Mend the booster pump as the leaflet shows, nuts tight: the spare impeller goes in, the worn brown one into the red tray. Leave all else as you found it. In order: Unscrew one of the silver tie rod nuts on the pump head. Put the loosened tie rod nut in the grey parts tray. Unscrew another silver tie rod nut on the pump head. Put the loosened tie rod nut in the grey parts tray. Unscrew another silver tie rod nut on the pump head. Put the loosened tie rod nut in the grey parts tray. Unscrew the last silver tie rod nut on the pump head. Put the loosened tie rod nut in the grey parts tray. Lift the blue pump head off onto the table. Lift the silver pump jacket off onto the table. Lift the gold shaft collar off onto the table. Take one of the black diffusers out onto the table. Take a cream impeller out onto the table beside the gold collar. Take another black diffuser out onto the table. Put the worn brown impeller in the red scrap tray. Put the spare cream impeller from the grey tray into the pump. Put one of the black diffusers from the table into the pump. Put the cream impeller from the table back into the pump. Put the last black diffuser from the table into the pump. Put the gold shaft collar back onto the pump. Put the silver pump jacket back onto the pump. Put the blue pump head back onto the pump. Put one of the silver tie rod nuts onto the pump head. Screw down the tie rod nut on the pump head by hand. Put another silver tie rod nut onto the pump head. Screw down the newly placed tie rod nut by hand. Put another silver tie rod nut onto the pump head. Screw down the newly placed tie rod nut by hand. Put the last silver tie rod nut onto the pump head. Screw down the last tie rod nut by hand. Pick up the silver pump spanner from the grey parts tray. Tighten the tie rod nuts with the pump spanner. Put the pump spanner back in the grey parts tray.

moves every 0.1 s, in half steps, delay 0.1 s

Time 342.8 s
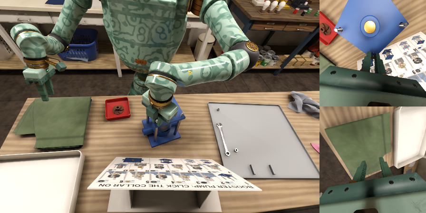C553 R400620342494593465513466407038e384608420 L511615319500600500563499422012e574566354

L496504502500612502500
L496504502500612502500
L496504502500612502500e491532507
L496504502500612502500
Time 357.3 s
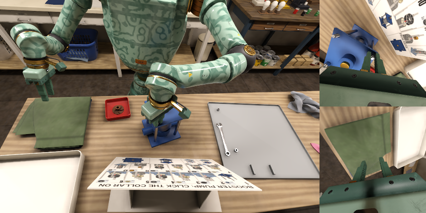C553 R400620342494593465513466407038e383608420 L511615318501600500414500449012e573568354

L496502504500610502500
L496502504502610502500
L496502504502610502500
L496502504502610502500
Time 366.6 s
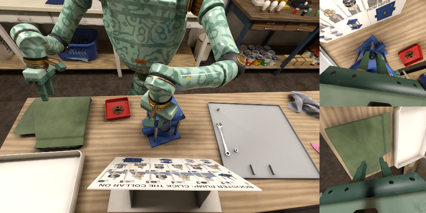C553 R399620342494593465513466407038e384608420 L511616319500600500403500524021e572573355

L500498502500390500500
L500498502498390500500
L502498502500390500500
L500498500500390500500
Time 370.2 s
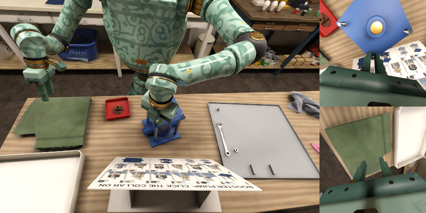C553 R400620342494593465513466407038e384608420 L511616319501600500575500434012e575557353

L496500500500614502500
L496500500500612502500
L496500500500612502500
L496500502502612502500
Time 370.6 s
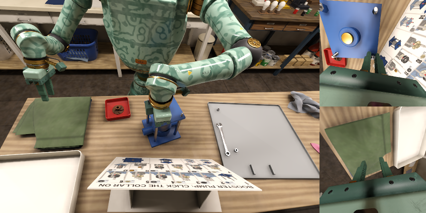C553 R400620342494593465513466407038e384608420 L511616319500600500502500400012e575562354

L496500502502614502500
L494500503500614502500
L496500502500612502500
L496500502502612502500e492532505
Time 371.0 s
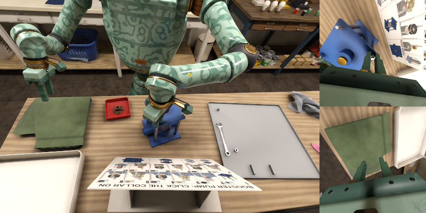C553 R400620342494593465513466407038e384608420 L511616319500600500428500431012e574567354

L496500502502614502500
L496500502500614502500
L496500502500612502500
L496502502500614502500
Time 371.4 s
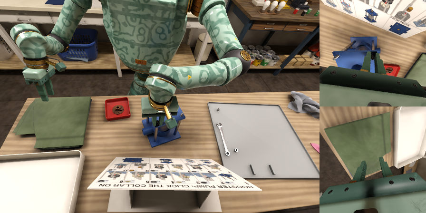C553 R400620342494593465513466407038e383608420 L511616318500600500400500506012e572573355

L496502502500614502500
L498502502502614502500e487530509
L498502502502608502500
L498502502500570500500
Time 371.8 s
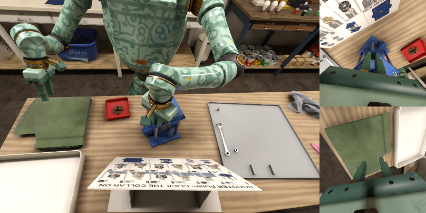C553 R399620342494593465513466407038e384608420 L511616318500600500436500576013e570578357

hold
hold
hold
L498502502500502502515
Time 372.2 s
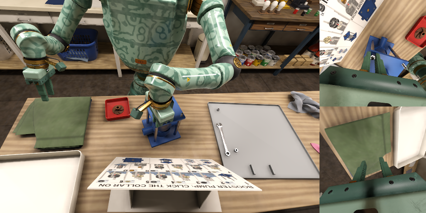C553 R399620342494593465513466407038e384608420 L511616319500600500453501588014e570579357

L498502502500502502511
hold
hold
L504478504500496500500
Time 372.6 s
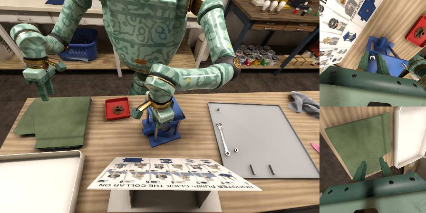C553 R399620342494593465513466407038e384608420 L511616319500600500454500589025e570579357

L511444507500490500500
L534434518500470500500
L567456539500440500500
L590482552502418500500
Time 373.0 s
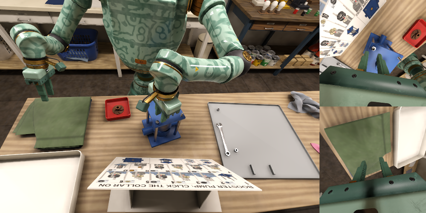C553 R399620342494593465513466407038e384608420 L518606323500600499435501576025e580570357

L599496560502410500500
L599508560502408498500
L597518558502410498500
L595530556502412500500e585496577
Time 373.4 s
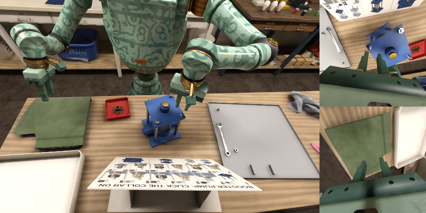C553 R399620342494593465513466407038e384608420 L538608335500600499402500521025e601564369

L590544554502416500500
L588554553502420500500
L584558551502422500500
L584560551502424498500
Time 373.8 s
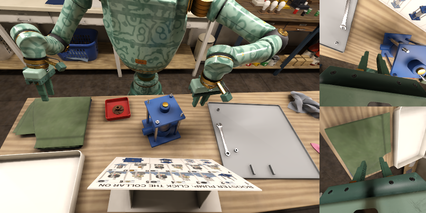C553 R400620342494593465513466407038e384608420 L557618345499600499407499462025e616563387

L582560549502426498500
L582562549500426500500
L582562549500426500500
L582560549500426498500
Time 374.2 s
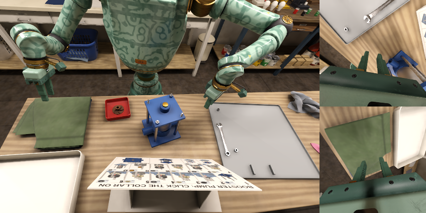C553 R400620342494593465513466407038e384608420 L574632355500600500441500419025e624558404

L582560549500424498500
L580558548500426500500
L575554544500432500500
L562546537500444500500
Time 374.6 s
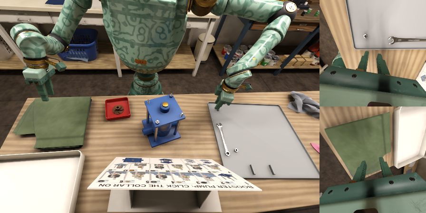C553 R400620342494593465513466407038e384608420 L591644365500600500491500400025e627550414

L547534527500458500500
L528518517500474498500
L511506509
hold
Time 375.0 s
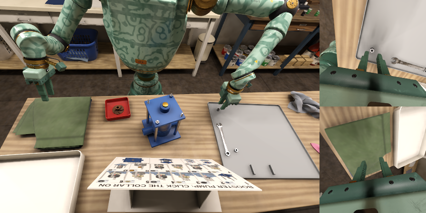C553 R400620342494593465513466407038e384608420 L598649369500600500512500401025e628548416

hold
hold
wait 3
L498524502
L498546502
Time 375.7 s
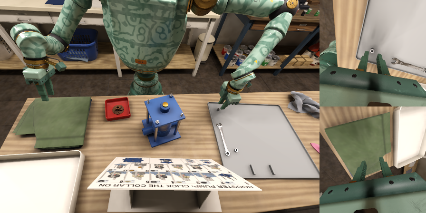C553 R399620342494593465513466407038e384608420 L597651369500600500512500401025e627549415

L498550502
L500538502
L500520502
hold
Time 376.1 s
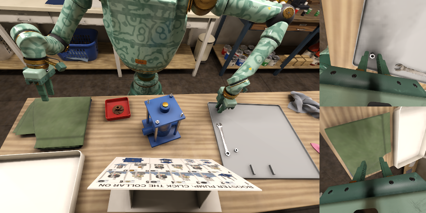C553 R400620342494593465513466407038e384608420 L597659369500600500512500401025e627554413

hold
L500500500500500500476
hold
hold
hold
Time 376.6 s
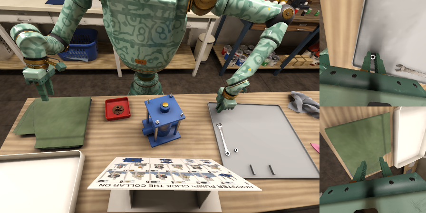C553 R400620342494593465513466407038e384608420 L597659369500600500512500401012e627554412

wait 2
L483466496500492500500
L465434490500482500500
L442424482500470500500
L423430478500460502500
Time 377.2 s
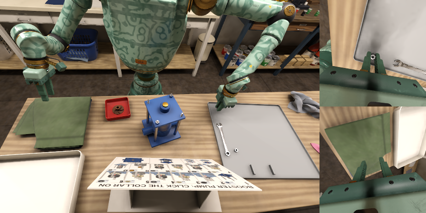C553 R400620342494593465513466407038e384608420 L593651368501600500521500402012e627551413

L413434475500454500500
L411432474500452500500
L411432474502452500500
L411434474502452500500
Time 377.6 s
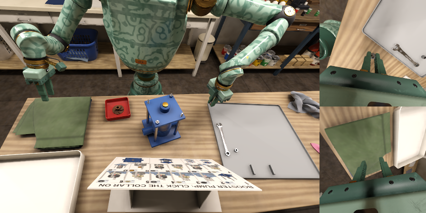C553 R400620342494593465513466407038e384608420 L575636363500600499551499414012e625557406

L409434474500452500500e472532429
L411434474500454500500
L411432474500454500500
L411434474500452500500
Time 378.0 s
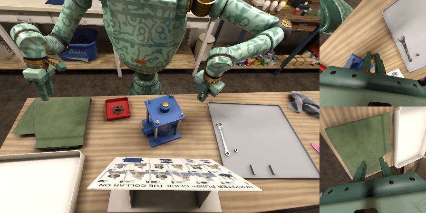C553 R400620342494593465513466407038e384608420 L556623358500600500577500437012e618563390

L408436472500452500500
L406440472500452500500
L402450472500448500500
L398460473500446500500
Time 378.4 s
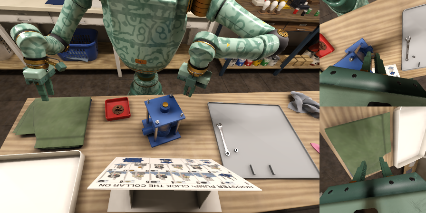C553 R400620342494593465513466407038e384608420 L537610352501600500595499467012e603561370

L396470471500444502500
L396476469498444502500
L394482469498444502500
L402488472498448502500
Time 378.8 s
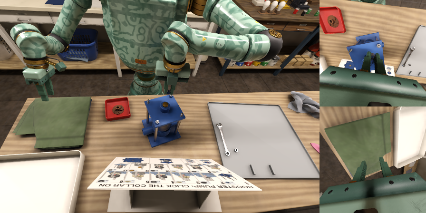C553 R400620342494593465513466407038e384608420 L515604346501600500600499507012e583554356

L427506480498460502500e435500473
L457524489498476502500
L481522496500488502500
hold
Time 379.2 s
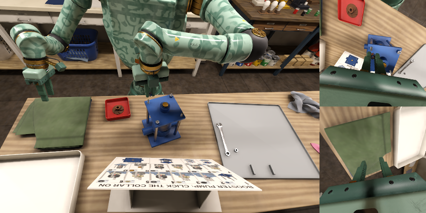C553 R399620342494593465513466407038e384608420 L501606342500600500595500532012e573554352

hold
L500500500
hold
hold
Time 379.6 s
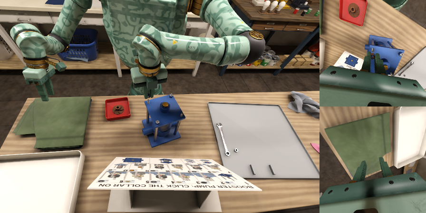C553 R399620342494593465513466407038e384608420 L501606342500600500594500533012e573555352

hold
L500514504
L500530504
L500534502
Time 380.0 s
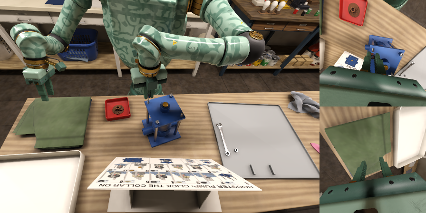C553 R399620342494593465513466407038e384608420 L501608342500600500594500533012e573557352

L500528502
L500516502
L500506502498500500500
hold
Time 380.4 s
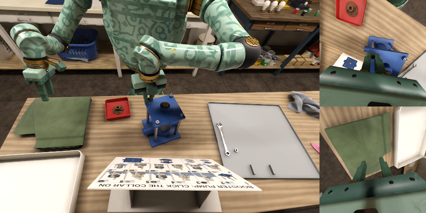C553 R399620342494593465513466407038e384608420 L501613342500600500595500533012e573559352

hold
L500504500
L500508500
L500510502
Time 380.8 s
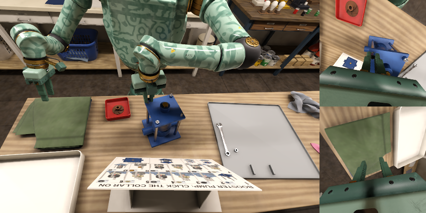C553 R399620342494593465513466407038e384608420 L501614342500600500594500533012e573560353

L500510502500508500500
L500506502500546500500
L498504500500586500500e496532504
L498504500500606500500
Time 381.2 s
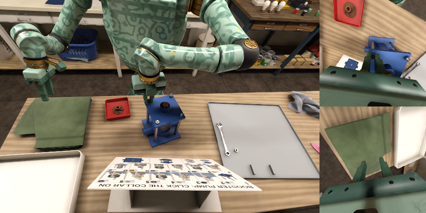C553 R399620342494593465513466407038e384608420 L501615342500600499599500512012e573563353

L498504500500610500500
L498504500500610500500e495534507
L496504500502610500500
L496504502502612500500
